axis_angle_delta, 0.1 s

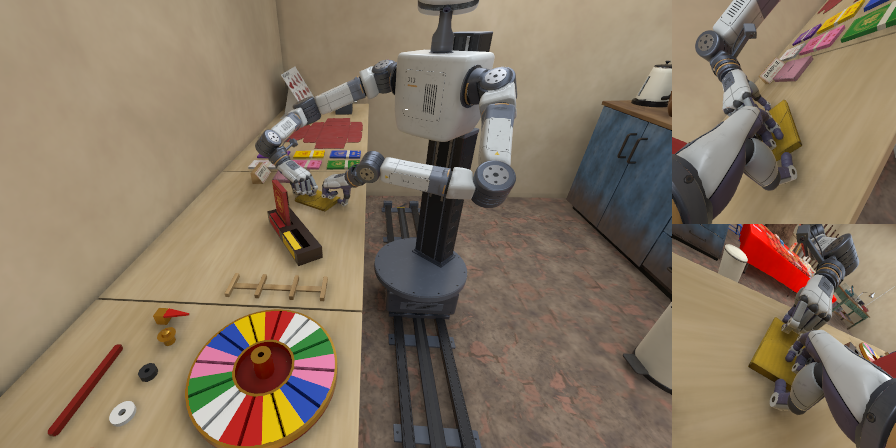R 547 -145 7, -4 15 -99, -25 96 16, 18, tips 17 24 107, 17 70 107, 6 44 74, -10 40 66, -21 39 60. L 497 -51 6, 6 -24 -97, -24 94 -24, 12, tips 18 -28 106, 17 -67 108, 7 -44 75, -9 -40 66, -21 -39 59. Base. Camera 1094 689 525, -53 -65 -54, -76 65 -4

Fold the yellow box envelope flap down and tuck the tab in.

right position: 0.1 -0.1 -0.3; rotation: 0.95 0.32 0.00 1.1; gripper: 1.5; thumb: 0.0 0.2 -0.1; index: 0.0 0.0 0.3; middle: 0.0 0.0 0.0; ring: 0.0 0.0 0.0; little: 0.0 0.0 0.0
left position: 0.0 0.1 -0.5; rotation: 0.75 0.58 -0.31 0.4; gripper: 1.2; thumb: 0.0 0.0 0.0; index: 0.0 0.3 0.0; middle: 0.0 0.0 0.0; ring: 0.0 0.0 0.0; little: 0.0 0.0 0.0
base: 0.0 0.0 0.0
